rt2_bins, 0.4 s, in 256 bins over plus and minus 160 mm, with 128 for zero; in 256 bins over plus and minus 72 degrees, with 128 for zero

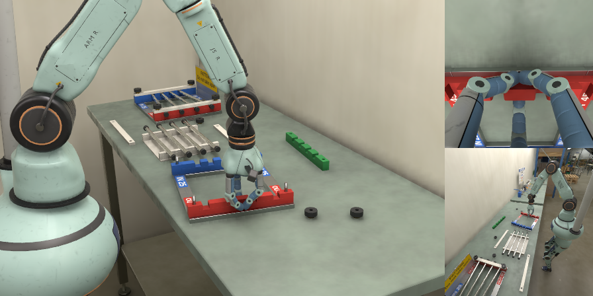R 390 -97 30, 0 3 -100, -74 67 2, 12, tips 0 -6 146, 6 4 146, -24 14 146. Base. Camera -112 -1125 623, 38 85 -37, 91 -42 -4

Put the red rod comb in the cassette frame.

0 128 128 127 128 128 128 225 128 118 132 141 135 134 115 136 132 128 128 128
